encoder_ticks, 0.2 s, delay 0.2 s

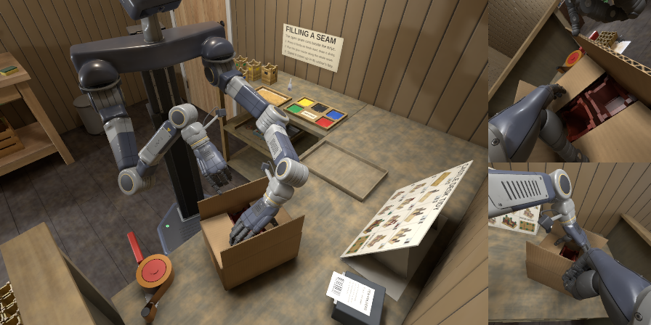R joints -4 48 -42 106 13 -105 61, 466 57 235, 3 30 -95, 100 -3 2, 0, tips 14 41 123, 21 50 125, 4 50 125, -12 51 122, -27 99 105. L joints 12 72 -56 37 87 -80 -77, 634 65 141, 9 -1 -100, 2 100 -1, 96, tips 15 25 116, 21 -119 116, 4 -119 118, -13 -120 114, -28 -116 93. Torso joints 612. Base. Camera 1048 -147 862, -67 31 -67, 44 90 -3
2002,2595,1570,3257,2193,859,2747,0,14,41,123,21,50,125,4,50,125,-12,51,122,-27,99,105,2189,2872,1410,2472,3041,1140,1173,96,15,25,116,21,-119,116,4,-119,118,-13,-120,114,-28,-116,93,612,0,0,2048

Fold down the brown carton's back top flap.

2026,2599,1569,3211,2218,923,2724,0,15,43,122,21,49,126,4,49,125,-12,52,122,-28,97,106,2189,2872,1409,2467,3040,1140,1172,96,16,26,115,22,-119,116,4,-121,117,-13,-120,114,-28,-116,93,611,0,0,2048
